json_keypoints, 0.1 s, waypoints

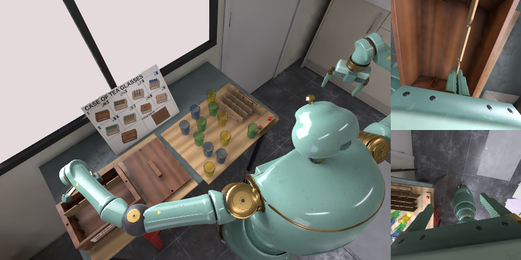R 341 -361 317, 1 0 -100, -74 -67 -1, 110. L 363 721 131, 0 0 -100, 95 31 0, 2. Base. Camera -62 400 1066, 50 -15 -85, -36 -93 -5
{"right": {"points": [339.8, -361.4, 436.6, 389.0, -317.2, 317.2, 292.8, -404.6, 316.0]}, "left": {"points": [363.1, 721.5, 251.2, 373.9, 724.7, 131.2, 353.0, 717.9, 131.2]}, "base": [0.0, 0.0, 0.000]}

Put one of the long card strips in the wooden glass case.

{"right": {"points": [339.7, -362.5, 436.1, 388.2, -317.3, 316.8, 292.9, -405.8, 315.4]}, "left": {"points": [361.9, 721.8, 227.0, 372.2, 724.4, 107.0, 353.1, 718.5, 106.9]}, "base": [-0.2, 0.4, 0.000]}
